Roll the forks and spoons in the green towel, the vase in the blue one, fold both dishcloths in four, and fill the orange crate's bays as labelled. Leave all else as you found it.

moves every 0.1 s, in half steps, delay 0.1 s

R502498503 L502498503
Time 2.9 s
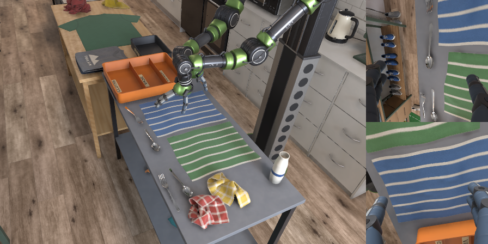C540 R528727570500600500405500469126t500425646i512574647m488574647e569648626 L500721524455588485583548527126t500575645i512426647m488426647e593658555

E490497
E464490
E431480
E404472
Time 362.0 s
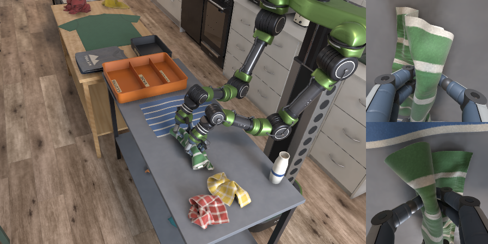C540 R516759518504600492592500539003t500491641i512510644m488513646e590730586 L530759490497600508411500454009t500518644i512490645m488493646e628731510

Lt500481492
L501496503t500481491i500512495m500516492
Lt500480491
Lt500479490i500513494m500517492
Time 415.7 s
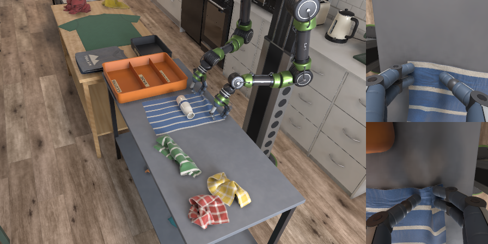C540 R540768627500600500590500543023t500480644i512519645m488520645e612703700 L567768568500600500410500457041t500529646i512471647m488471647e668703583

Rt500491501i500510501m500509501 Li500496501
Rm500508501 Lt500497499i500501500m500501500
Ri500507501m500506501 Lt500491498i500507499m500507499
Lt500485496i500513497m500513497
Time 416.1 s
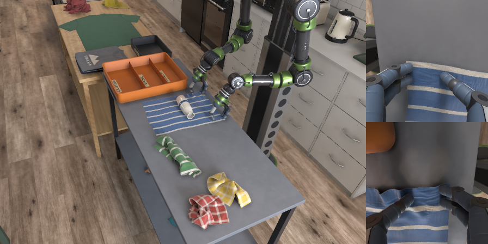C540 R540768627500600500590500543043t500469646i512529646m488529646e612704700 L567768568500600500410500457043t500529645i512469647m488469647e668703583

Rt500509498i500494499m500495499 Lt500485496i500513497m500514497
Rt500519494i500486497m500487497 Lt500507502i500497501m500497501
R499504502t500527490i500479494m500480494 Li500491503m500491503
Rt500519493i500484496m500484496 Li500489503m500489503
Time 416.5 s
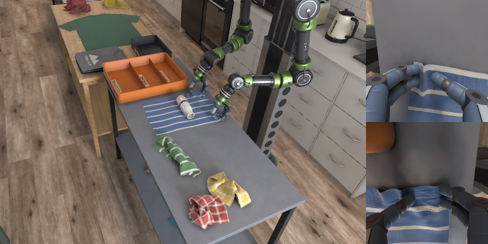C540 R540769627500600500590500543032t500476644i512525645m488525645e612704700 L567769568500600500410500457019t500516642i512480644m488480644e669703583

Rt500506500i500493500m500493500 Lt500508501i500491502m500491502
Rt500496505i500500503m500500503 Lt500505501i500492502m500492502
Rt500496504i500501502m500501502 L502500501t500504501
Rt500500502i500498501m500498501 Lt500501500
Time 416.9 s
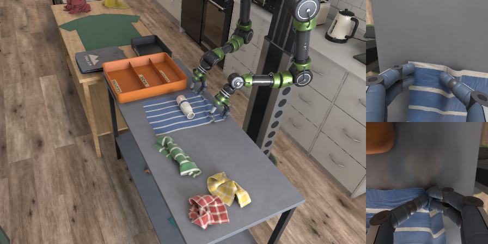C540 R540769627500600500590500543004t500491640i512512643m488512643e612704700 L567768568500600500410500457041t500529645i512472646m488472646e668703583

Rt500503500i500497500 Lt500499500
Rm500497500 Li500498500
Rt500503500i500497500m500497500 Li500499500m500499500
Rt500500501i500499501m500499501
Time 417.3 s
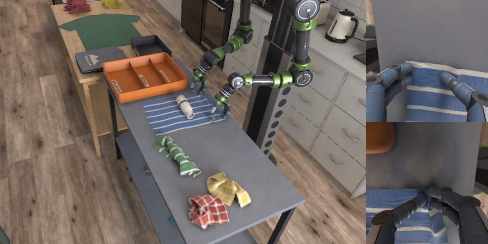C540 R540769627500600500590500543001t500492642i512509644m488510644e612704700 L567768568500600500410500457044t500530646i512468647m488469648e668703583

Rt500505498i500495499m500496499 L502504501i500501500m500500499
Rt500514493i500489495m500489495 L502508501m500501500
Rt500518490i500485493m500485493 L502510501t500498499i500502499m500502499
Lt500488497i500510498m500510498
Rt500515492m500487495 Lt500479493i500517496m500517496
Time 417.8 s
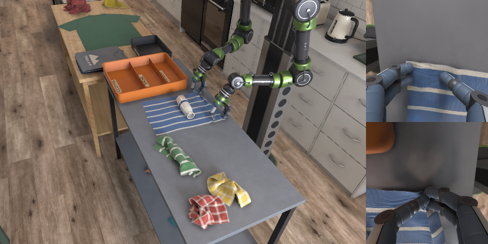C540 R540769627500600500590500543000t500495641i512506643m488507643e612704700 L567768568500600500410500457043t500529645i512469647m488469647e668703583

Lt500475490i500521494m500521494
Lt500482493i500517496m500516496
Ri500487494m500487494 Lt500515506i500491504m500491504
Lt500522509
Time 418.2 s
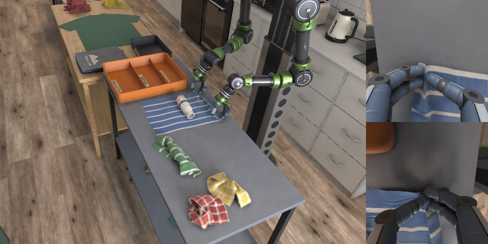C540 R540769627500600500590500543000t500495641i512506643m488506644e612704700 L567769568500600500410500457000t500505637i512489642m488489641e668703583

Rm500486494 Lt500522507i500483505m500483505
Lt500511502i500486503m500486503
Rt500516491 Lt500507501m500489502
R500500500i500487494 L500500500t500504501i500492502m500491502
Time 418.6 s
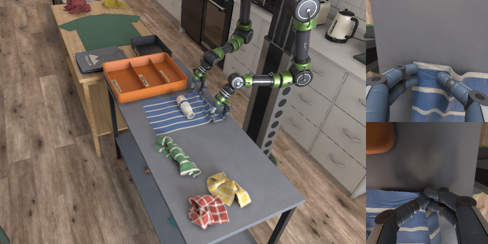C540 R540769627500600500590500543000t500495641i512505644m488506644e612704700 L567768568500600500410499457032t500526645i512476646m488477646e668703583

hold
Lt500502501
Lt500498500i500497501
Li500499500m500498501
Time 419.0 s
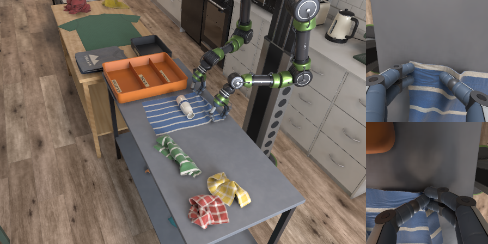C540 R540769627500600500590500543000t500495641i512505644m488506644e612704700 L567768568500600500410500457041t500529646i512471648m488471647e668703583

Lt500497499m500500501
Li500501500m500501501
Lt500499500m500502501
Li500502500m500502500
Li500503500m500503500
L503504499m500503500
L504506500i500503499m500504500
L506508501i500503499
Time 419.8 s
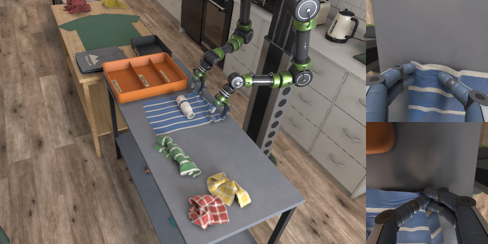C540 R540769627500600500590500543000t500495641i512505644m488506644e612704700 L567768568500600500410500457036t500526646i512473647m488473647e668703583

Lm500503499
L504508500
Lm500502500
hold
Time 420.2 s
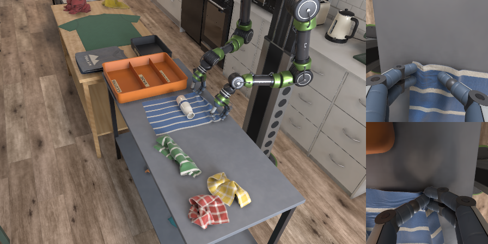C540 R540769627500600500590500543000t500495641i512505644m488506644e612704700 L567768568499600500410500457033t500526646i512476646m488476646e669703583

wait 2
Li500499500
hold
L502506501m500499501
Li500499501
Lt500499500
hold
Lm500498501
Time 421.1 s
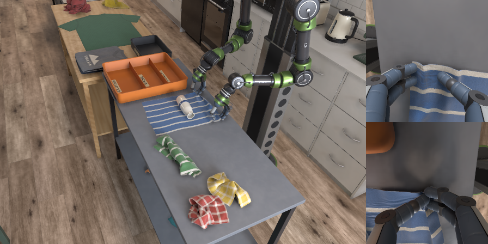C540 R540769627500600500590500543000t500495641i512505644m488506644e612704700 L567768568500600500410500457032t500525645i512476647m488477647e669703583

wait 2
L503504499t500505500i500494500m500493500
Lm500492500
L502502501t500506500i500493500m500491500
L500500500
Lt500503500
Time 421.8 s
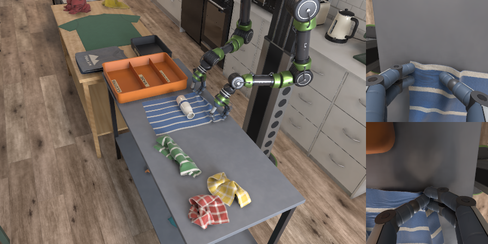C540 R540769627500600500590500543000t500495641i512505644m488506644e612704700 L567768568500600500410500457041t500529645i512472646m488471646e669703583

Lt500500499i500499500m500498500
Lt500492498i500506499m500506499
L500502500t500482495i500513497m500514497
Lt500475492i500520495m500520495
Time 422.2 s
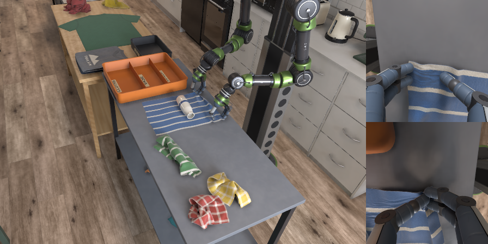C540 R540769627500600500590500543000t500495641i512505644m488506644e612704700 L567768568500600500410500457038t500527644i512472646m488471646e669703583

L500502500t500506502i500497501m500498501
L500502500
Lt500515505i500491503m500491503
Li500495502m500495502
